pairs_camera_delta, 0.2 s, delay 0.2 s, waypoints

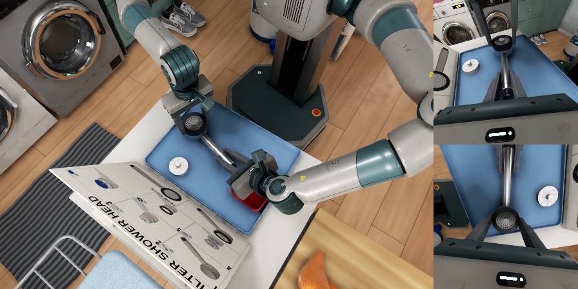R -69 -66 871, 5 43 90, -82 53 -21, 75. L 20 35 847, -51 -30 80, 75 -61 25, 26. Base. Camera 806, -4 -43 -90

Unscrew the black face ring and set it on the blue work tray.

R: position x=+0 y=+0 z=+1 rotation rx=-3.2 ry=-26.1 rz=-55.0 grip=-10 | L: position x=+0 y=+0 z=+0 rotation rx=+0.1 ry=-0.1 rz=-0.3 grip=-26 | base forward=+0 left=+1 turn_left=+0.0
